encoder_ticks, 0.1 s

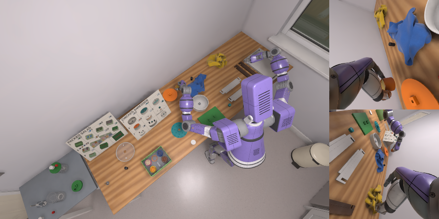R joints 78 54 -28 64 97 -82 -103, 599 -387 232, 59 0 -81, 1 100 0, 35, tips 15 12 124, 15 81 125, 6 44 74, -10 40 66. L joints 59 34 -22 92 28 -68 -43, 642 295 148, 46 52 -72, -68 72 9, 20, tips 15 -22 124, 15 -69 125, 7 -45 63, -10 -42 57. Torso joints 480. Base. Camera -104 571 1471, 40 -6 -92, -34 -94 -9
2934,2662,1733,2782,3151,1118,872,35,15,12,124,15,81,125,6,44,74,-10,40,66,2715,2430,1797,3096,2370,1272,1564,20,15,-22,124,15,-69,125,7,-45,63,-10,-42,57,480,0,0,2048

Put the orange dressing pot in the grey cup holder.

2935,2662,1732,2782,3150,1118,873,36,16,12,124,15,81,125,6,44,74,-10,40,66,2661,2501,1844,3188,2421,1240,1572,5,16,-39,120,17,-53,120,7,-45,62,-10,-43,56,480,0,0,2048
